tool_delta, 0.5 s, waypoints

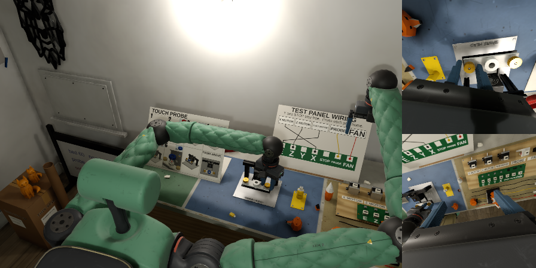R 576 714 927, 0 100 0, 92 0 -39, 110. L 240 984 942, 0 100 0, -73 0 68, 33. Base. Camera 1078, -3 60 80, 100 5 0

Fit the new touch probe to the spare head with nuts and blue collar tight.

R500500500 L500500500500500380500 B500500500
